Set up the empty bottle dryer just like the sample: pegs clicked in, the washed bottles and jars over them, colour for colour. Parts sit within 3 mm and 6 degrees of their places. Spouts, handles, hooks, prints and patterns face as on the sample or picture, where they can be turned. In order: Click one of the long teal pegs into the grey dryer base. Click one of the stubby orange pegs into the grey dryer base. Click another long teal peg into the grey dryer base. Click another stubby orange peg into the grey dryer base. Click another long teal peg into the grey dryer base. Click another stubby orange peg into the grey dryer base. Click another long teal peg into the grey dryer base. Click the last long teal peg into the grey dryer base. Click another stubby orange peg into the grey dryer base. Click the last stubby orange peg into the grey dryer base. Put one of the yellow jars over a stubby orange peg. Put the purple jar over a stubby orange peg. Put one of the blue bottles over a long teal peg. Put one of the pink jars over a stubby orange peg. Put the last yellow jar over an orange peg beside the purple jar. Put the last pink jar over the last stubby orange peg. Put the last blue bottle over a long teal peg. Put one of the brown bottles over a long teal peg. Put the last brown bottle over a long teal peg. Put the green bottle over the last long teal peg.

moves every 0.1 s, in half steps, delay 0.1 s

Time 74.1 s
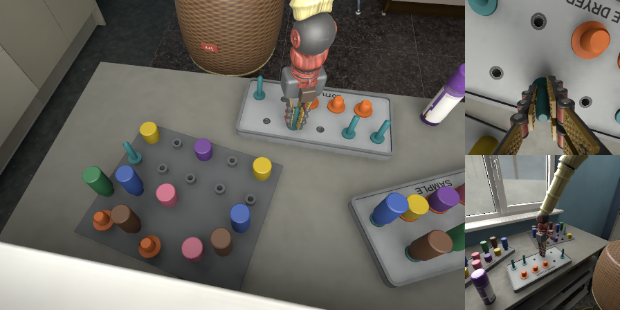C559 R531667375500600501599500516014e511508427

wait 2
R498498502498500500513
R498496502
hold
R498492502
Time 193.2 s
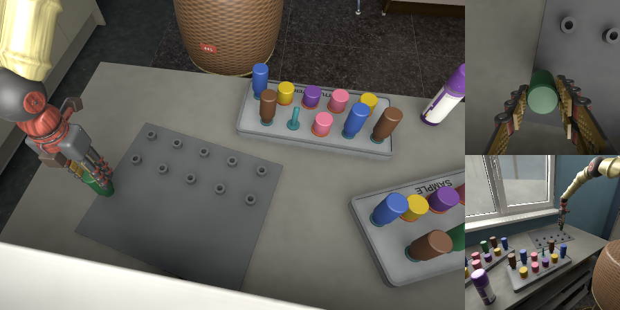C559 R409655328500600499599500488042e445528411

R505448505
R533428514500496500500
R565434532502492500500
R588448539500488500500
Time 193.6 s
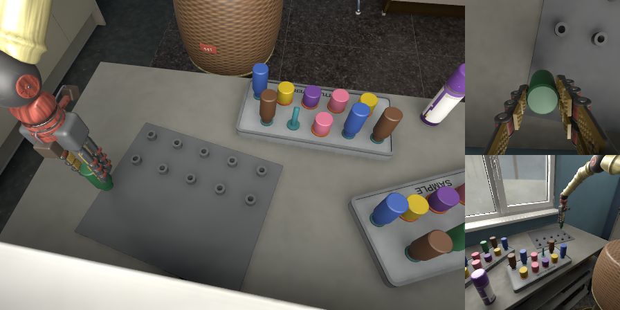C559 R415644331500600500600500491042e450518415

R600462540500488500500
R604472541502488500500
R602472540502488500500
R602472542500488498500
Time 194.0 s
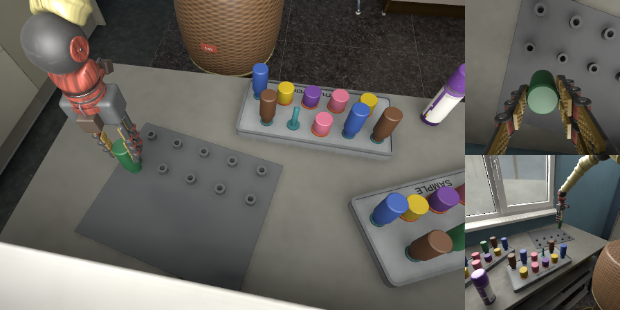C559 R436637338499600500600501499042e461507422

R601472544500486498500
R601472544500486498500
R601472544502488498500
R602470542502488498500
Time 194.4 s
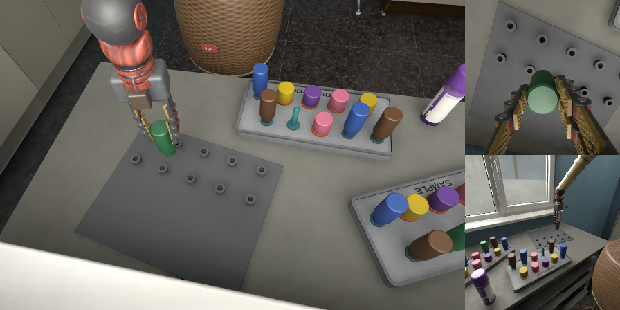C559 R457632347499600499600501509042e472498430

R602472542502488498500
R602470542500486498500
R602472542500486498500
R602470542500488498500
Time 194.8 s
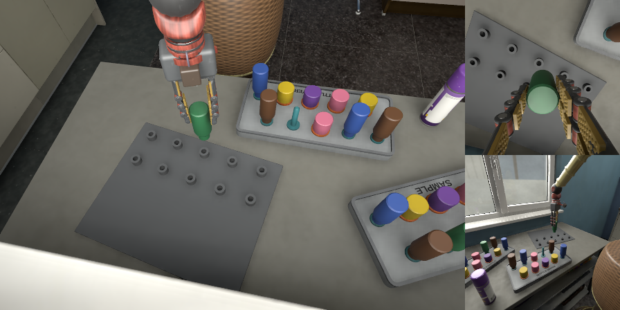C559 R478627355499600499598501518042e482491438

R602472542502488498500
R602472542502488498500
R602474542500486498500
R604478543500486498500
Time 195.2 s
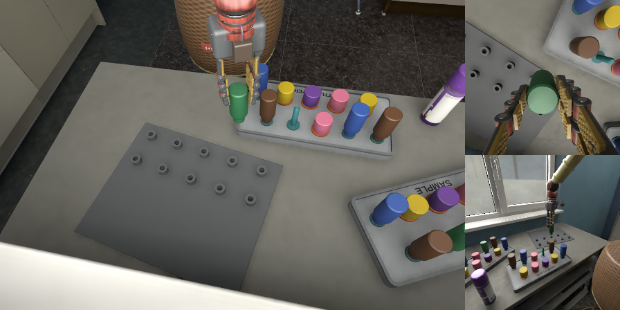C559 R499622363499600499596501527042e490487446

R603486545500488498500
R603498545502488498500
R602510542502488498500
R590520537500488498500
